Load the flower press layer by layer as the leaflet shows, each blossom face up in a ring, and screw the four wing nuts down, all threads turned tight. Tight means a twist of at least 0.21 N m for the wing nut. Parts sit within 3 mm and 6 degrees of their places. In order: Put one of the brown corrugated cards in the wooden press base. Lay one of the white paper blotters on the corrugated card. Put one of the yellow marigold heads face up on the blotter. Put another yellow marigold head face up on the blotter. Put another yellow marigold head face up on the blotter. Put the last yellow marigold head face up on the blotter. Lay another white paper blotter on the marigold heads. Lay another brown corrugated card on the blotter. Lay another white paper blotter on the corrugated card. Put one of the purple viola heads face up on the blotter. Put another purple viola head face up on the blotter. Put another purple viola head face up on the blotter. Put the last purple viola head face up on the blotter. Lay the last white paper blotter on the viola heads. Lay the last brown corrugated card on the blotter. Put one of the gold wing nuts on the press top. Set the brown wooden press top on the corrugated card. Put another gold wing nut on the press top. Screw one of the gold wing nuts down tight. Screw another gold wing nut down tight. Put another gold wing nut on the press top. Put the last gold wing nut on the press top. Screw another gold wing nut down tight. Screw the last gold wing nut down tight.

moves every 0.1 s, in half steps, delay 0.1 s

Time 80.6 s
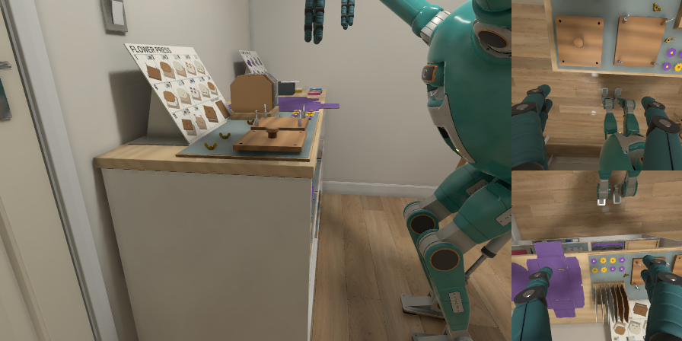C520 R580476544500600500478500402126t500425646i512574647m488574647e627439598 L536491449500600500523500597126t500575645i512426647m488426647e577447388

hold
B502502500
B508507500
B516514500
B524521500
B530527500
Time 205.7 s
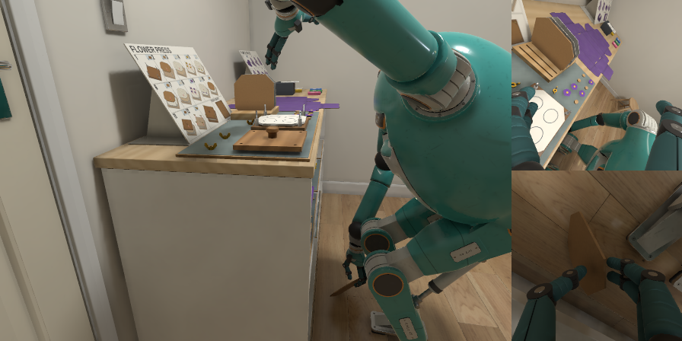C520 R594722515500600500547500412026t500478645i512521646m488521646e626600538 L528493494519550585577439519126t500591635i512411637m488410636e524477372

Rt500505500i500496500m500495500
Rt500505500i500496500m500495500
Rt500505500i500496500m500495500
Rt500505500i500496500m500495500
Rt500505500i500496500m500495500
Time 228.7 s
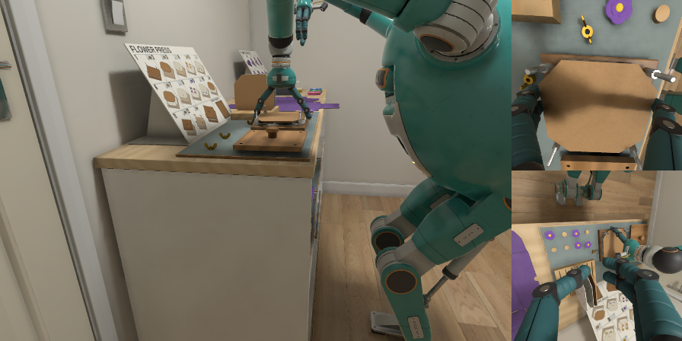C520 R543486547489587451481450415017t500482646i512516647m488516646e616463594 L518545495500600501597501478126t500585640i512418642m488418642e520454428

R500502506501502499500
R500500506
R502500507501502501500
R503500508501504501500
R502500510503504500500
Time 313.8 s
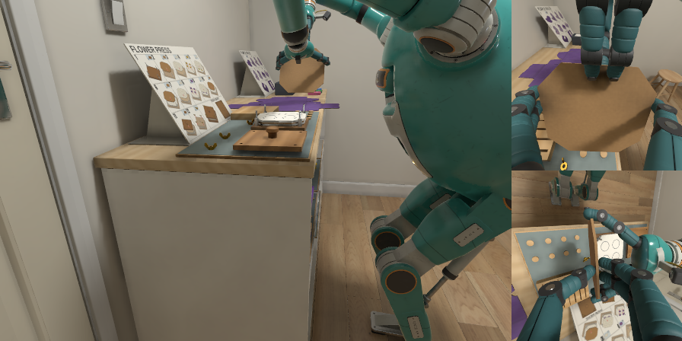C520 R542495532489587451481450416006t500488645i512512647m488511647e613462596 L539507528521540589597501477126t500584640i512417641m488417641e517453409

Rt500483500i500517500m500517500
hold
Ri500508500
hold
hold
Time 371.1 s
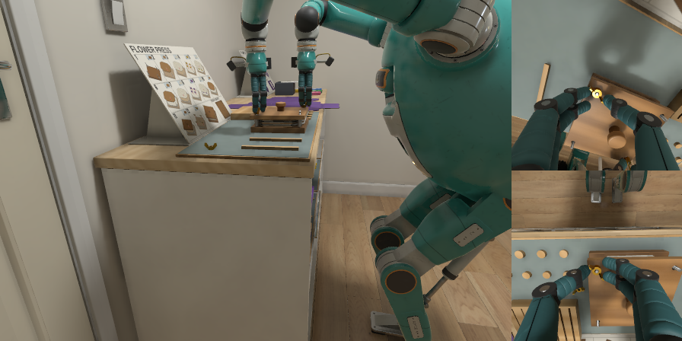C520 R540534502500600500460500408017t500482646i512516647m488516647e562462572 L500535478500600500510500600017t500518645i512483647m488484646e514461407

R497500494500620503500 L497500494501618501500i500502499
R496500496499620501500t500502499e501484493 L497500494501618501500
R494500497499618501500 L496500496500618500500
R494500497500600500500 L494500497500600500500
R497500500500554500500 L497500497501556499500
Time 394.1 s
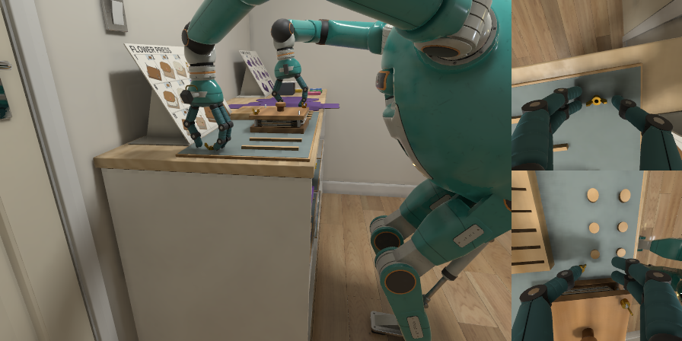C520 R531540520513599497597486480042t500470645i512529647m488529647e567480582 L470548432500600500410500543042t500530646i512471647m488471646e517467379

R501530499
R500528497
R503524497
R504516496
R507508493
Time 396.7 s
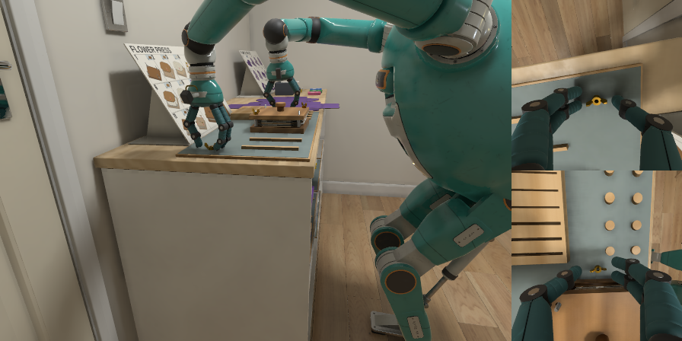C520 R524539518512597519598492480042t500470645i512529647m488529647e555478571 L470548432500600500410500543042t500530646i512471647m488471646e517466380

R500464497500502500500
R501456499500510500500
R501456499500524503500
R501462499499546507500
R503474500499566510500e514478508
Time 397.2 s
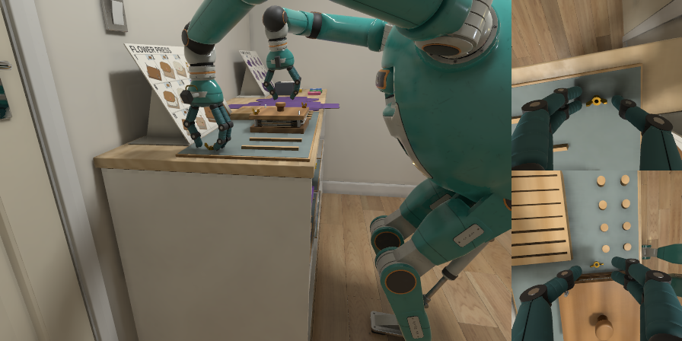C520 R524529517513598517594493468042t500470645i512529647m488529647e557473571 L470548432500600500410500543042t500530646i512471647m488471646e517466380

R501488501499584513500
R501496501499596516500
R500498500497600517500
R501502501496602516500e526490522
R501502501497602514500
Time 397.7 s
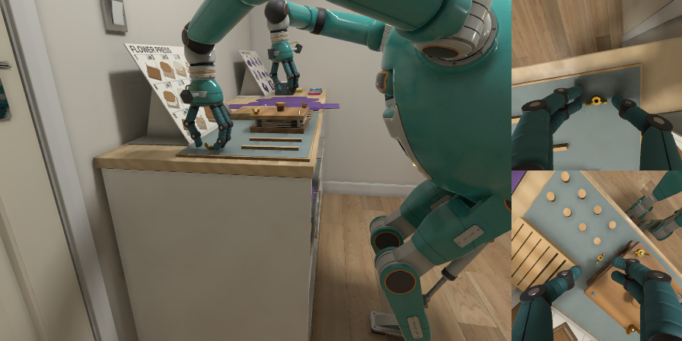C520 R524526517508600505539501408042t500470645i512529647m488529647e563470576 L470548432500600500410500543042t500530646i512471647m488471646e517467379

R501500501497602514500
R500500500500602511500e519486512
R499498501500602508500
R500498500500600506500
R500500500499602501500e506488500
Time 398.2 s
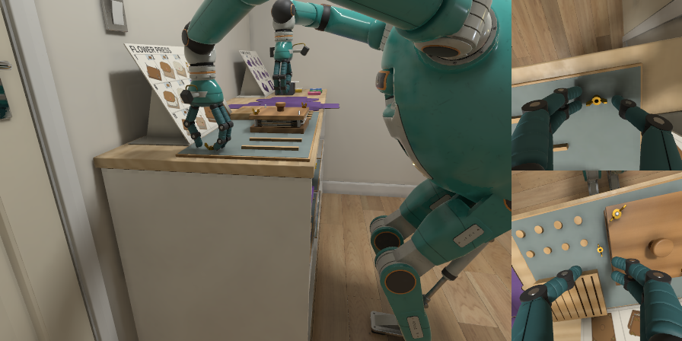C520 R524526517500600500446500416042t500470645i512529647m488529647e567467579 L470548432500600500410500543042t500530646i512471647m488471646e517467379

R500500500500602500500
R500500500500602500500
R500502500500600500500e503488497
R500504500500596500500
R503516500500580500500
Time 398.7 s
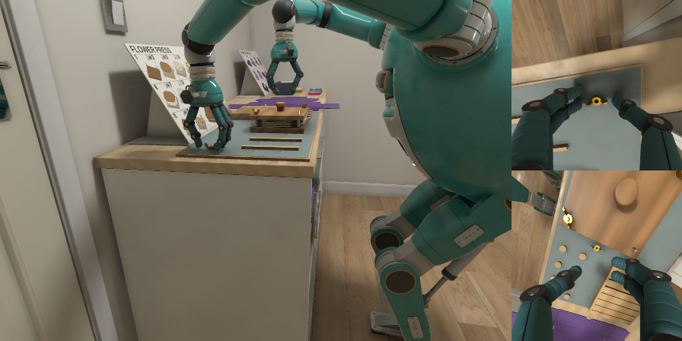C520 R524526517500600500400500495042t500470645i512529647m488529647e567464578 L470549432500600500410500543042t500530646i512471647m488471646e517467379

R503532497500558500500
R503548497500534500500
R501554499500514500500e493516502
R503546500500504500500e494512500
R501530499
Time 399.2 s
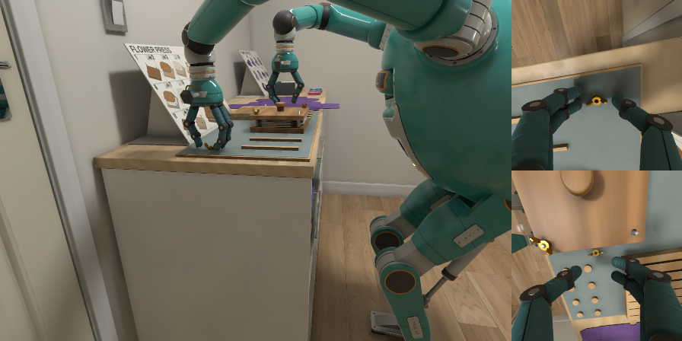C520 R525537517501600500406500533042t500470645i512529647m488529647e566467578 L470548432500600500410500543042t500530646i512471647m488471646e517467379

R500516500
R500506500
hold
hold
hold
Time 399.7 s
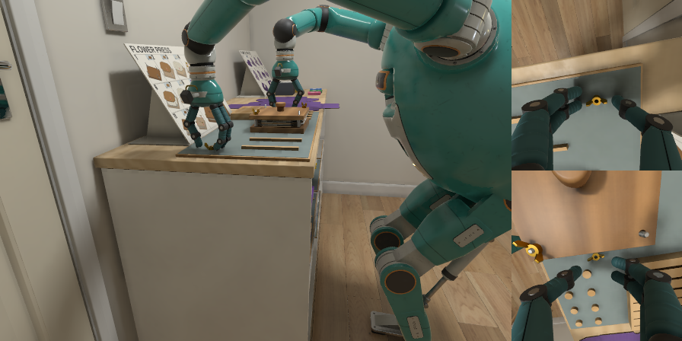C520 R525540517500600500406500533042t500470645i512529647m488529647e565468578 L470548432500600500410500543042t500530646i512471647m488471646e517467379

R500508500
R501520499
R501528499
R500530500
R500528500
R500520500
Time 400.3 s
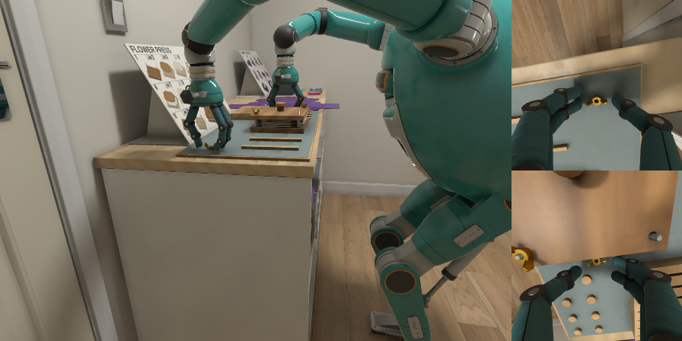C520 R525546517500600500406500533042t500470645i512529647m488529647e564472578 L470548432500600500410500543042t500530646i512471647m488471646e517467379

R500512500
R500504500
hold
hold
Rt500504500i500495500m500495500 Lt500495500i500505500m500505500
hold
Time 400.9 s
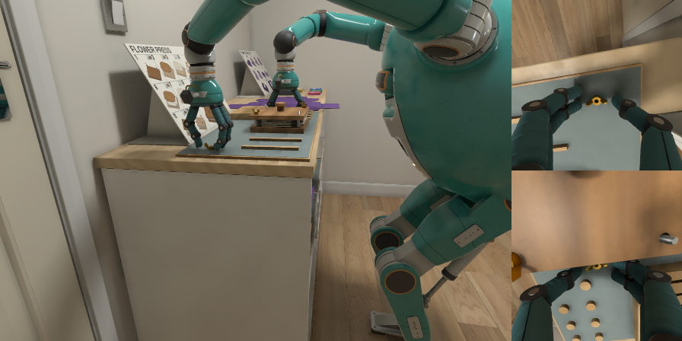C520 R525548517500600500406500533040t500471645i512528647m488528647e564472578 L470548432500600500410500543040t500529646i512472646m488472646e517467379

Rt500504500i500495500m500495500 Lt500495500i500505500m500505500
Rt500504500i500495500m500495500 Lt500495500i500505500m500505500
Rt500504500i500495500m500496500 Lt500495500i500505500m500505500
Rt500504500 Lt500497499i500502500m500502500
Rt500501500
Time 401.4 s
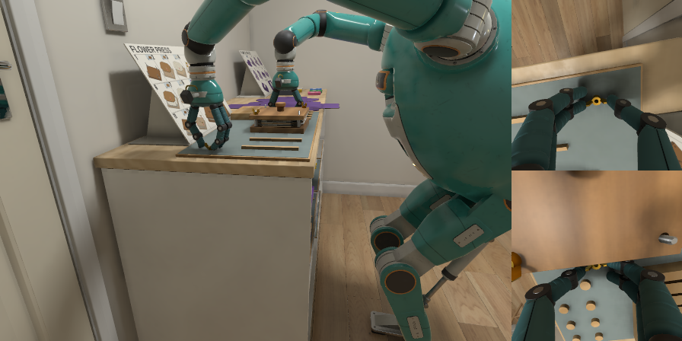C520 R525548517500600500406500533028t500476645i512522647m488521647e564472578 L470548432500600500410500543027t500523646i512479646m488477647e517467379

Ri500498499 Lt500496499i500501500m500503499
R500496500t500503499i500497499m500498499 L500496500
R500486500500498500500 L500486500t500497500m500504499
R497468497500488500500 L503468503
R493446496500472500500m500499500 L507448504500496500500
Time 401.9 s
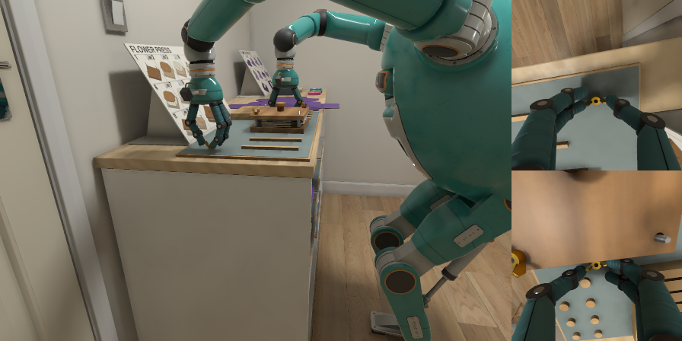C520 R525545516500600500405500530026t500477645i512522647m488519646e564471578 L470545432500600500410500543026t500522646i512480646m488477647e518465379

R489430495500450500500i500497499e503472491 L516434510500488500500
R486426492500426500500e503470491 L529426519500482500500
R483436492500408500500e497480489 L544434532499478499500
R482456493501396499500e491492489 L563454544499474499500
R483474495501392499500e490504493 L580476555500472500500
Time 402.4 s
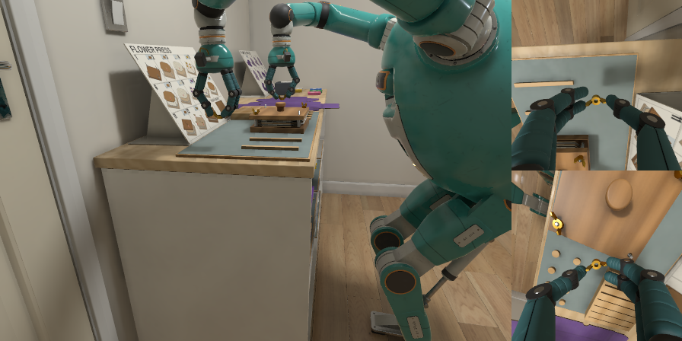C520 R521528515500600500409500459026t500477645i512522647m488518646e564465575 L480528439500600500404500527026t500522646i512480646m488477647e521456379

R483488497500392500500e489508492 L589490561500472500500
R484496499500392500500e490514496 L594496564499470499500
R483496497500392500500e489514495 L596498565499468499500
R484498496501392499500e487514493 L596498565501470499500
R486498492501392499500e487508490 L594498564501470499500
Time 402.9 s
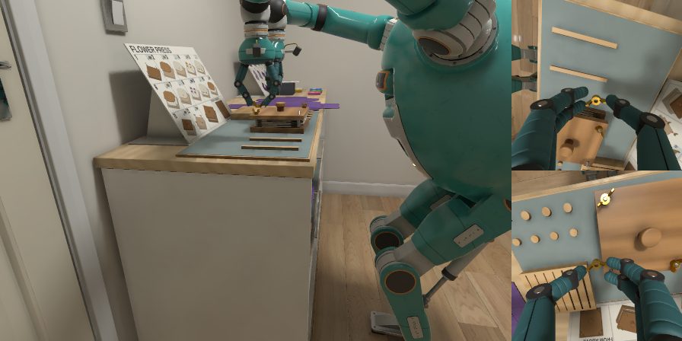C520 R516526514500600500488500401026t500477645i512522647m488518646e561469574 L506527457499600499400499499026t500522646i512480646m488477647e523448388

R487500490500392500500e489510492 L591500561501470499500
R487500487500392500500e486512489 L586502558501474499500
R487500487500392500500e484514487 L571504550500478500500
R488498486500392500500e486514489 L554508536500484500500
R488502486501396499500e484510485 L534510522501492499500
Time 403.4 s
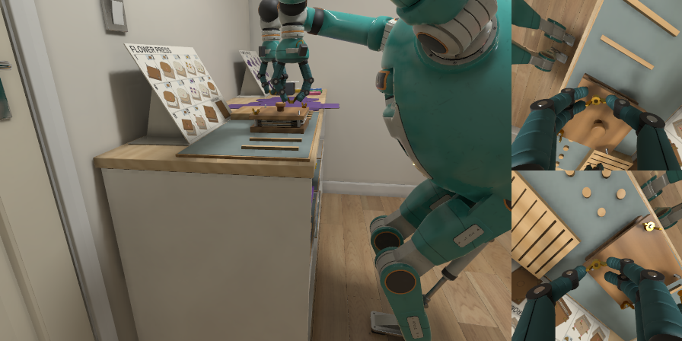C520 R513525511500600500578500438026t500477645i512522647m488518646e557472571 L527528471499600499403499477026t500522646i512480646m488477647e525441403

R486504486500404500500e486510486 L517508511
R486506486500422500500 L507504504
R484510487500446500500
R486510489500468500500
R490508493
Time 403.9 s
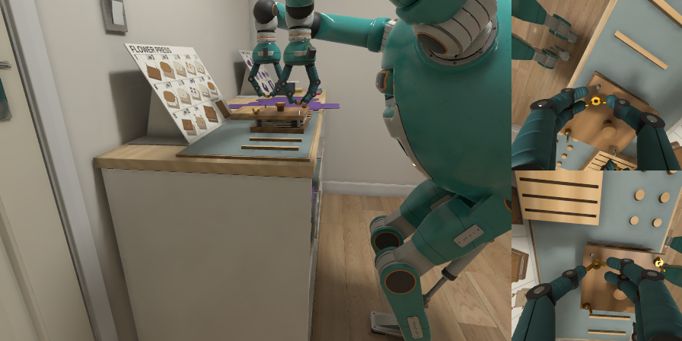C520 R509527507500600500600500496026t500477645i512522647m488518646e553475567 L529529472500600500403500476026t500522646i512480646m488477647e525441404

R494506497
R499504499500500500500
hold
hold
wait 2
R500500503 L499502499
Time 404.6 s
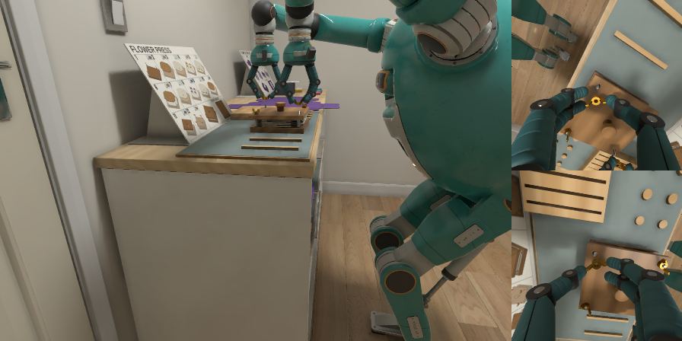C520 R508528507500600500600500497026t500477645i512522647m488518646e552475566 L529529472500600500403500476026t500522646i512480646m488477647e525441404

R499504504 L500504494499498499500
R499506507 L500504492
R499506507 L501504490
R500508506 L501506490500500497500
R499510504 L501506490
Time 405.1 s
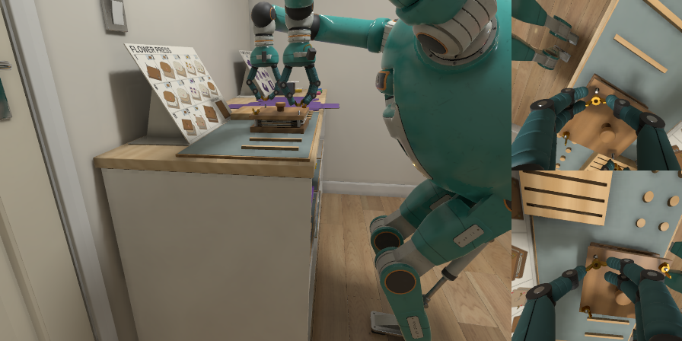C520 R508530508500600500600500497026t500477645i512522647m488518646e553476567 L529530470501600499403501475026t500522646i512480646m488477647e524442403

R499510504 L500506492500498497500
R500508503 L499508496
R500508500 L500512500
R499510499 L500512500
R501510499 L500510500
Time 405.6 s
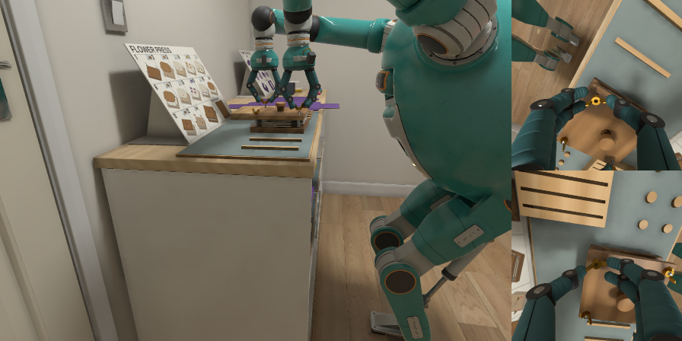C520 R508532509500600500600500497026t500477645i512522647m488518646e553478567 L529532469502600499403502474026t500522646i512480646m488477647e524443402

R501510499 L500510500
R500508500 L500508500
L500504500
hold
hold
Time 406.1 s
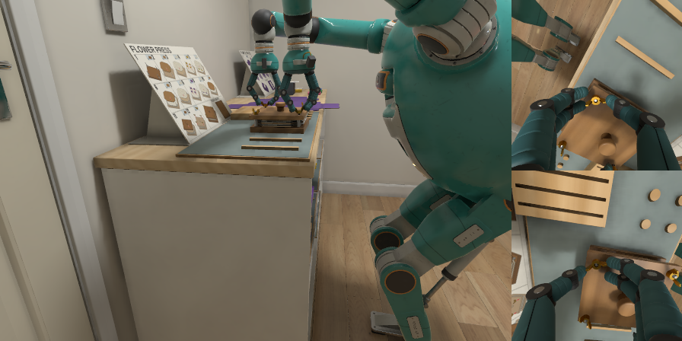C520 R508534509500600500600500497026t500477645i512522647m488518646e553479568 L529534469502600499403502474026t500521646i512480646m488477647e523444403

Rt500501500i500498500 Lt500499500m500502500
Rt500501500i500499500 Lt500501500m500501500
Rt500498500i500502500m500502500 Lt500502500i500498500m500499500
Rt500497500i500503500m500503500 Lt500503500i500497500m500497500
Rt500496500i500504500m500505500 Lt500504500i500495500m500496500
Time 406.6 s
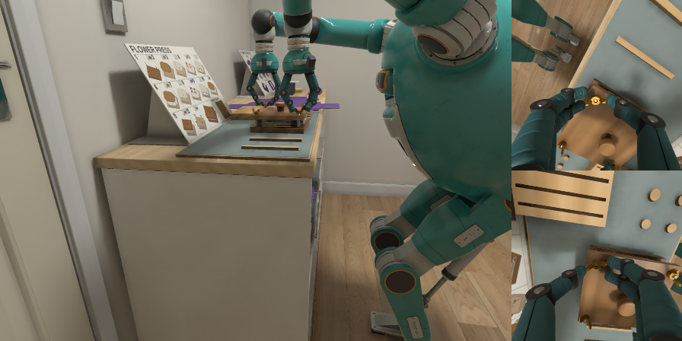C520 R508534508500600500600500497029t500475645i512524647m488520646e553479568 L529534469502600499403502474029t500523646i512479646m488475647e523444403

Ri500504500m500506500 Lt500506500i500494500m500495500
Rm500506501 Lm500498499
Rt500499500
hold
hold
R501498501500476500500 L501500501499478501500t500499499
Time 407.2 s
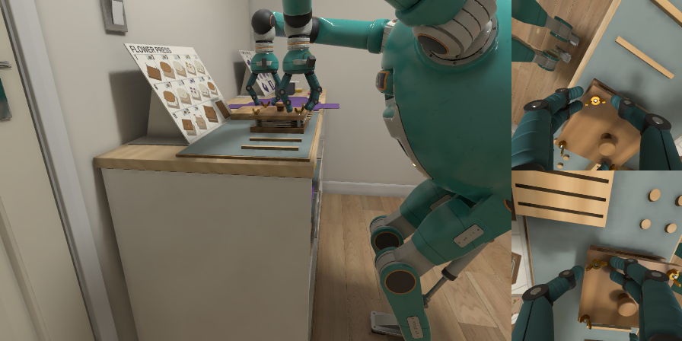C520 R508534509500600500600500497038t500472645i512527647m488527647e553479568 L529534469502600499403502474040t500529646i512473647m488472646e523444403

R503498500500436500500e501498501 L504500501500436503500e507490507
R504498501500408500500 L506498503500408503500
R504498501500400500500 L506498503500400503500
R504500501500420500500 L504500504499422501500
R503500500500462500500 L501500501499462501500
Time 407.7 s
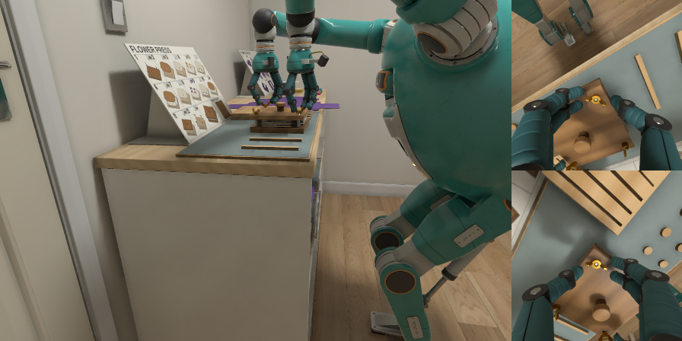C520 R509533509500600500580500561038t500472645i512527647m488527647e553480568 L530534470500600500441500419039t500528645i512473647m488472646e526439405

R500500500500490500500 L500500500
hold
hold
Rt500504500i500495500m500495500 Lt500497500i500504500m500504500
Rt500511500i500489500m500489500 Lt500489500i500511500m500511500
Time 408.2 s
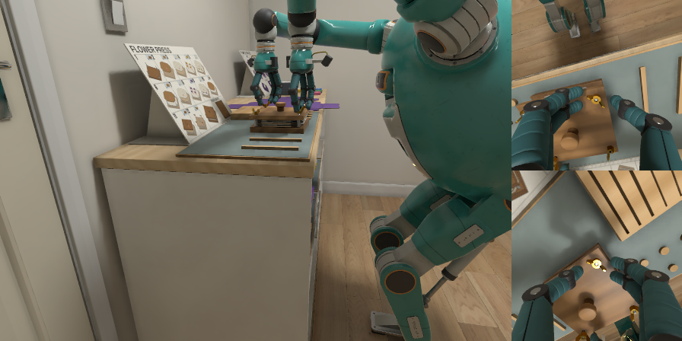C520 R509533509500600500573500568036t500473645i512527647m488526647e553480569 L530534470500600500449500414037t500528645i512473646m488473646e527439406

Rt500503499i500497499m500497499 Lt500492500i500507500m500508500
Rt500502500i500497500m500497500 Lt500497499i500503499m500502499
Rt500501500i500498500m500499500 Lt500498500i500503500m500502500
Rt500505499i500495499m500495499 Lt500499500i500501500m500501500
Rt500502500i500497500m500497500 Lt500496499i500504499m500504499
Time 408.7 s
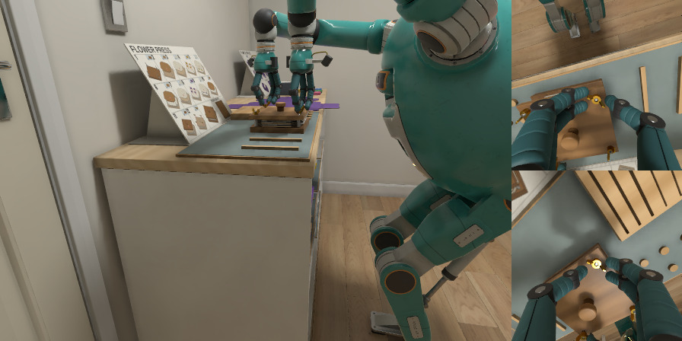C520 R509533509500600500573500568022t500480645i512519647m488519646e553480569 L530534470500600500448500414021t500519645i512482646m488480646e527439406

Ri500499500m500499500 Lt500499500i500502500m500502500
Rt500503499i500497499m500497499 Li500501500m500501500
Rt500499500i500499500m500499500 Lt500497500i500502500m500502500
Rt500502499i500497499m500498499 Lt500501500i500499500m500499500
Rt500505499i500496499m500496499 Lt500498500i500502500m500502500
Rt500507498i500495498m500495498 Lt500500501i500500501m500501501
Ri500496499 Lt500499500i500501500m500501500
R500500500500508500500t500497501i500502501m500503501 L500500500500508500500t500500501m500501500
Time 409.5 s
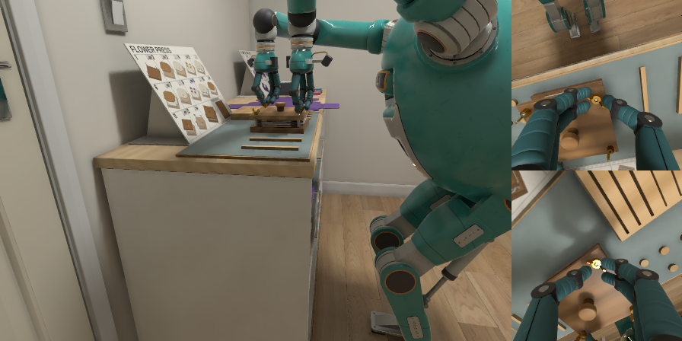C520 R509533509500600500573500568009t500487643i512512645m488512645e553480569 L530534470500600500448500414016t500517645i512484647m488483646e527439406

R499500499500550500500t500498501i500501501m500501501e499490496 L499500499500550500500
R497500497500594500500t500496503i500504502m500504502 L499500496501594499500
R494500497500614500500t500498502 L496500496501614499500i500499500
R493500499500618500500e499490496 L494500497500618500500
R493500502500620500500 L494500500500618500500
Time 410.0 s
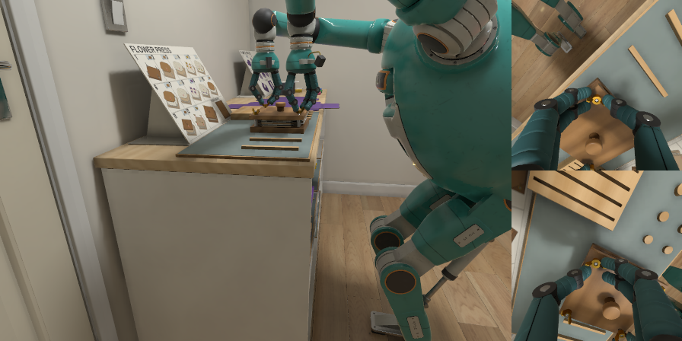C520 R508533508500600500600500505015t500483645i512515646m488516646e553478567 L530534469500600500405500468016t500517646i512484646m488484646e522446402

R494500503500620500500t500499500i500502500e500488497 L494500500500618500500m500500501
R494500503501618501500 L493500502501618499500
R496500504501618501500 L494500503501620499500t500500499e487526493
R497502506499620501500e503492503 L496500504500620500500
R499500507499620501500 L496500504501618501500
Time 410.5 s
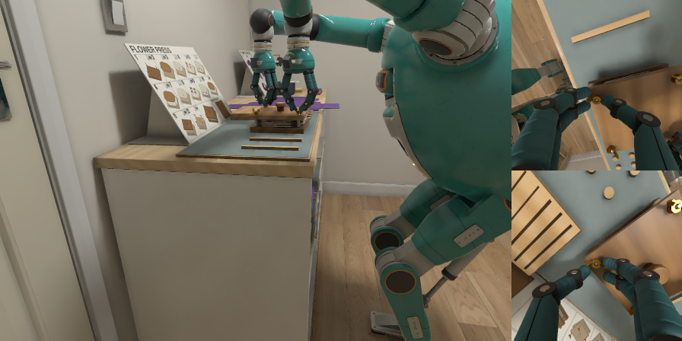C520 R506534509500600500547500412016t500483645i512517647m488516646e553475567 L528534470500600500430501572016t500517645i512484646m488484647e518453400

R500500506500618500500e504486501 L497500506503618500500e493516496
R500500506500618500500i500499500 L499502504500620500500m500500499
R503498506501620501500 L500500506500620500500
R503500506500620500500e504488501 L502500507501620499500
R504500504499618501500 L503500506501618499500t500500501
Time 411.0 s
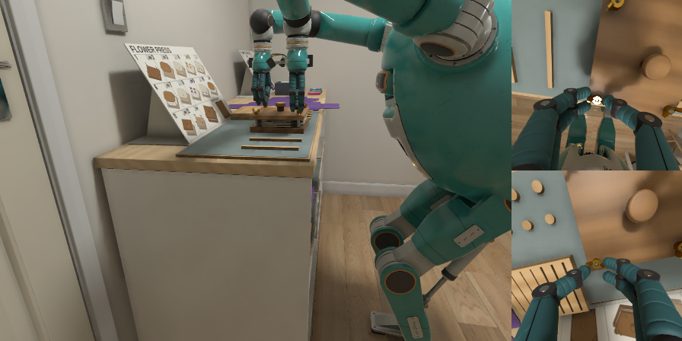C520 R506534511500600500441500419017t500482645i512517647m488516646e554472568 L528534471500600500534500594016t500517645i512484646m488484646e515459400

R506500503500618503500i500499500 L504500504501618501500t500499500i500501500m500502500
R506500503500618500500t500501500e506486500 L504502504501618501500t500495498i500504499m500504499e493518502
R504500501500620500500 L506500503500620500500t500493497i500505498m500506498
R506500500500620500500i500498500 L507500501501620499500t500497499i500502499m500502499
R507500498499620501500e506484500 L506500500501618499500e494518497
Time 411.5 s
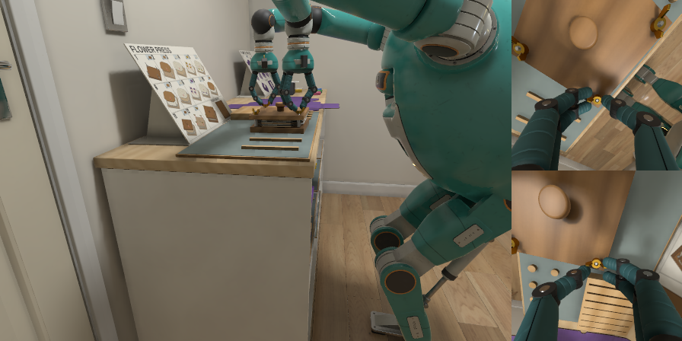C520 R508534511500600500402500518016t500482646i512516647m488516646e556469568 L529534472500600500600500510009t500513644i512487645m488487646e513465401

R506500497500620503500 L506500497500618500500t500501501i500499501
R504500496501610501500 L506500497500612500500
R501500499500568500500 L503502497500570500500t500501501i500499501m500499501
R500500500500526500500 L499502499500524500500
Ri500499499 L500502500500504500500t500502501
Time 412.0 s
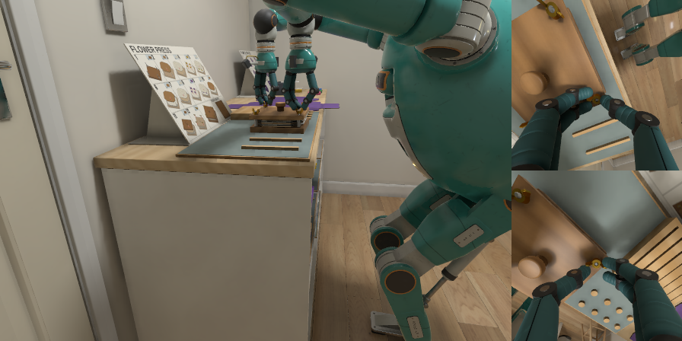C520 R509534511500600500450500587016t500483646i512516647m488516646e556467568 L530534472500600500572500431010t500514644i512486646m488486646e512469400

Ri500499499 Li500499500e501494499
Rt500501500 Lm500499500
Lt500502500
R500498500500492500500e503492500 L499500499500492500500
R499496501500452500500e501498501 L497496500500454500500
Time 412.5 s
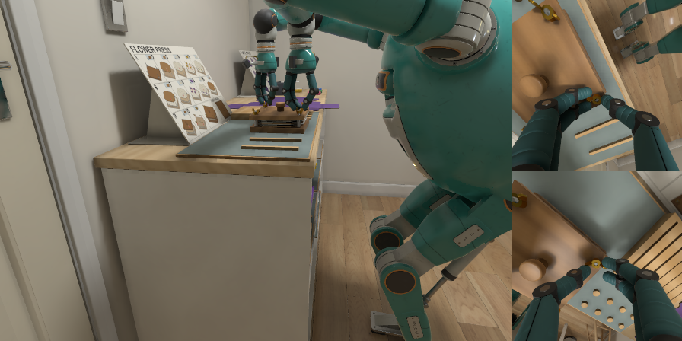C520 R509534511500600500450500587016t500483646i512516646m488516646e556466567 L530534472500600500572500431013t500515645i512485646m488485646e512468400

R497492503499410499500 L496492501500416500500
R494492503499392499500 L494492503500398500500t500501500i500499500m500499500
R494492503500392500500i500501500e497506500 L494492503500398500500e507480501
R497494500501432499500 L497494500500434500500
R500496500500476500500
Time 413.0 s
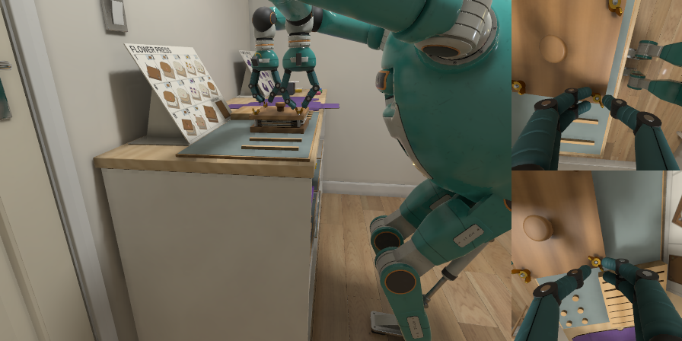C520 R508532511500600500403500523015t500483646i512516646m488516646e556468568 L529532472500600500600500501015t500517645i512484646m488484646e514464400

R500500500500496500500 L500500500
L499500501500500500500
hold
R500500500500498500500 L500500500500498500500
R499498499500468500500 L499498499500470500500
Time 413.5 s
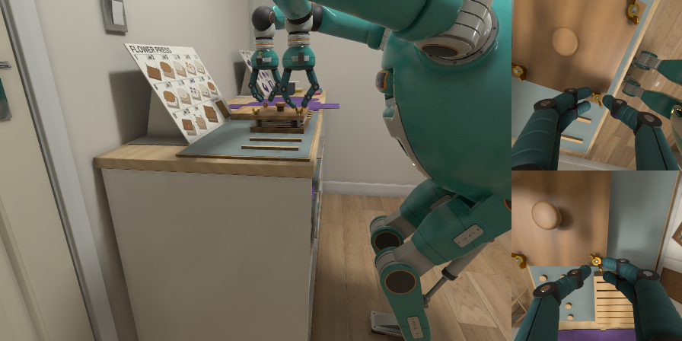C520 R508531511500600500402500518015t500483646i512516646m488516646e556468568 L529532472500600500600500506016t500517645i512484646m488484646e514464400

R494494497500428500500 L500494497500432500500
R496494496500402500500 L499492496500406500500e508478497
R498494493500392500500 L500494494500396500500e510476496
R501498493500388500500 L503496494500394500500
R501500496501388499500e496508499 L503498494499394499500e510478498
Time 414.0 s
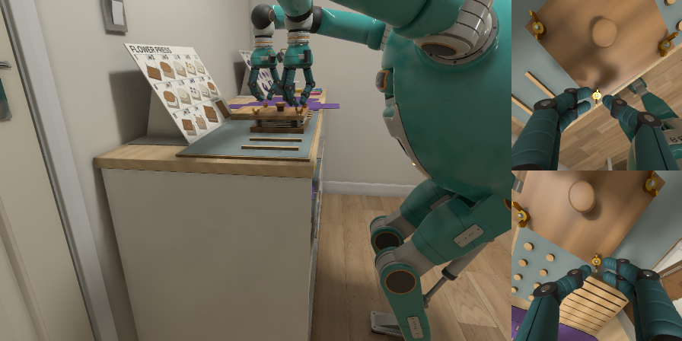C520 R507530510500600500417500444015t500483646i512516646m488516646e555471568 L529531471500600500570500572016t500517645i512484646m488484646e515459399

R503498497501388499500 L503500497499394499500
R506500497500388497500 L506500500499392501500
R506502500499388499500e500510503 L506500500499392501500e510476507
R504500501500388500500 L504500504500394500500
R504500504500388500500 L503500506500394500500e511476511
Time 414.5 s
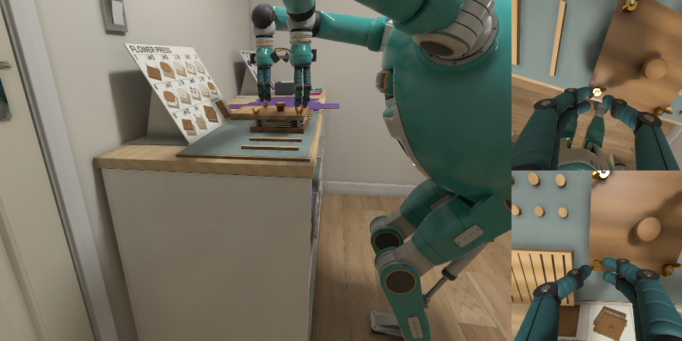C520 R508530510500600500508500400015t500483646i512516646m488516646e555474568 L530530471499600500476500597016t500517645i512484646m488484646e518453400

R503502506501388499500 L503500506499394499500
R500500506500388500500e501506504 L500500506499392499500e513474510
R497500503499388499500 L496502504500392500500
R496504504501392499500 L496504501500398500500
R496510501500402500500 L496508501500408500500
